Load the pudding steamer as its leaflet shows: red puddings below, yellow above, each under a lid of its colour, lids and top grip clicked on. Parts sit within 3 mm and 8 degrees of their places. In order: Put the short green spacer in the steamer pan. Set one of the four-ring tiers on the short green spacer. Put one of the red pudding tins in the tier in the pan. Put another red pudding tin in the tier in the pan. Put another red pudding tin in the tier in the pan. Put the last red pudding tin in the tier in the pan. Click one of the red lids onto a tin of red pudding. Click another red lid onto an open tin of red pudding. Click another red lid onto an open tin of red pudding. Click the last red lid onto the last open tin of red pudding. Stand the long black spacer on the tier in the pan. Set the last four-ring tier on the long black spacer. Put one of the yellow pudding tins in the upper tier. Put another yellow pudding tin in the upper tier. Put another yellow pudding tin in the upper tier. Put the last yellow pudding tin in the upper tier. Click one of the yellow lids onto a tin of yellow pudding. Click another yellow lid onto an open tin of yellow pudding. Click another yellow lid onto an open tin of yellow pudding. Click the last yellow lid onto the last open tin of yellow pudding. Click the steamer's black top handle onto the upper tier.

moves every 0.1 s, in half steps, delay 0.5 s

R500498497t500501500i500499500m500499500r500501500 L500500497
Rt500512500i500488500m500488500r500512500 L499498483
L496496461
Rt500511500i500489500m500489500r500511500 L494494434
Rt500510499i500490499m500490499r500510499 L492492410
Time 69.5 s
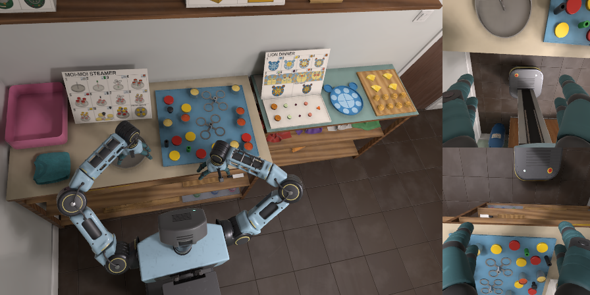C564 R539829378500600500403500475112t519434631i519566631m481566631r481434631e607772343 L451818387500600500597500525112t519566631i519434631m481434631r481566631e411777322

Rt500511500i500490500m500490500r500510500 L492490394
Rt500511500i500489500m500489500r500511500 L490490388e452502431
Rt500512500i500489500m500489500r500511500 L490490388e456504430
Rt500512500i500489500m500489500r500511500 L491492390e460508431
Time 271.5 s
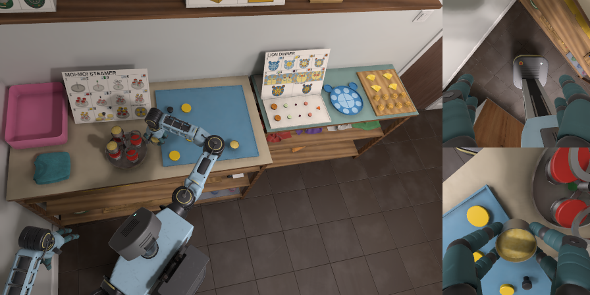C564 R464862432499600500405499530033t519475630i519525630m481525631r481475631e533815403 L396815288500600500555500584112t519566631i519434631m481434631r481566631e391779214

R444492480502480499500
hold
R496498495501496502500
hold
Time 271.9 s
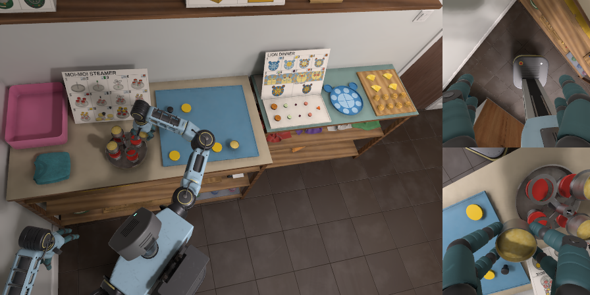C564 R449844427500600500401500512033t519475630i519525630m481525631r481475631e517811408 L396815288500600500555500584112t519566631i519434631m481434631r481566631e391779214

hold
R493528477
R488554458
R486564449
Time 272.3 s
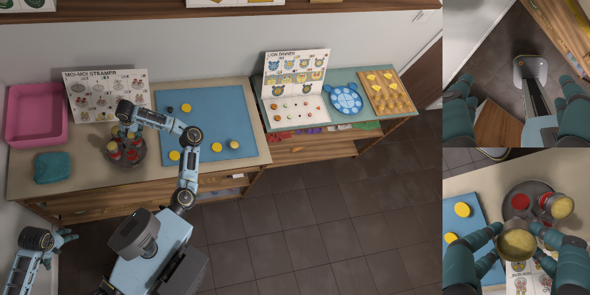C564 R439842424501600500400501501033t519475630i519525630m481525631r481475631e511809408 L396815288500600500555500584112t519566631i519434631m481434631r481566631e391779214

R489554459
R494548474
R498548488
R500544494
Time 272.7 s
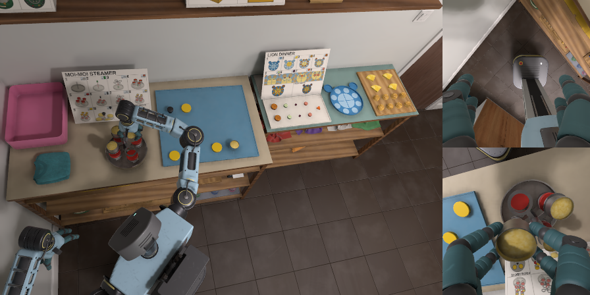C564 R439845422500600500400500501033t519475630i519525630m481525631r481475631e512810408 L396815288500600500555500584112t519566631i519434631m481434631r481566631e391779214

R502534499
R502520499
hold
R503500497500498500500
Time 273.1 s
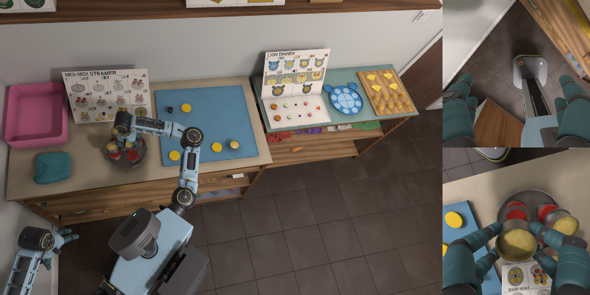C564 R437855416500600500400500501033t519475630i519525630m481525631r481475631e512813408 L396815288500600500555500584112t519566631i519434631m481434631r481566631e391779214

hold
hold
R500498497
R500500497
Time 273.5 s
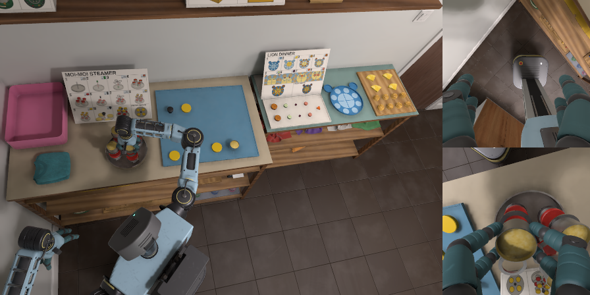C564 R437861416500600500400500501033t519475630i519525630m481525631r481475631e513814408 L396815288500600500555500584112t519566631i519434631m481434631r481566631e391779214

R500502497
R500506497
R502506499
R502510499
R502510499
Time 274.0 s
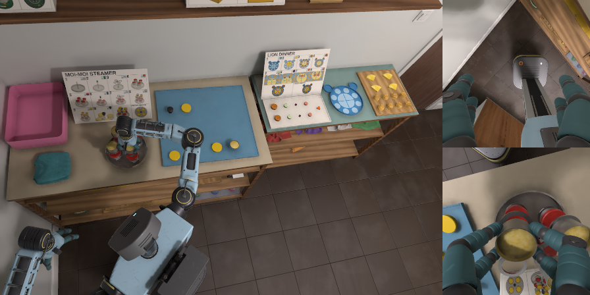C564 R437861416500600500400500500033t519475630i519525630m481525631r481475631e513814408 L396815288500600500555500584112t519566631i519434631m481434631r481566631e391779214

R500512497
R500512497
R500512497
R502512499
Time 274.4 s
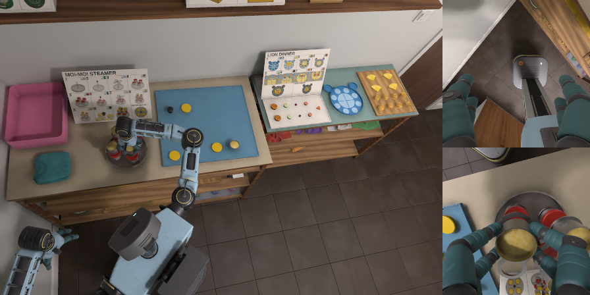C564 R437862416500600500400500500033t519475630i519525630m481525631r481475631e513815408 L396815288500600500555500584112t519566631i519434631m481434631r481566631e391779214

hold
hold
hold
R500500497t500510498i500483495m500482494r500518494
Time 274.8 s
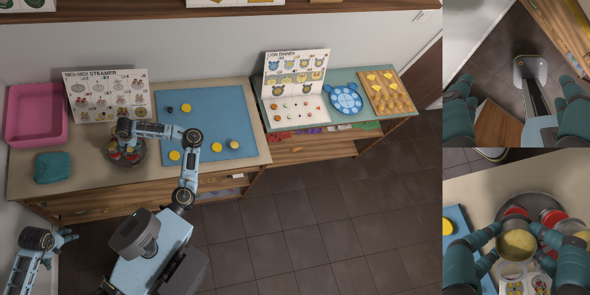C564 R437865416500600500400500500033t519475630i519525630m481525631r481475631e513815408 L396815288500600500555500584112t519566631i519434631m481434631r481566631e391779214

Rt500504499i500493498m500493498r500507498
Rt500499500i500501500m500501500r500499500
Rt500497500i500503500m500503500r500497500
Rt500495500i500505500m500505500r500495500
Rt499492500i500508500m500508500r500492500
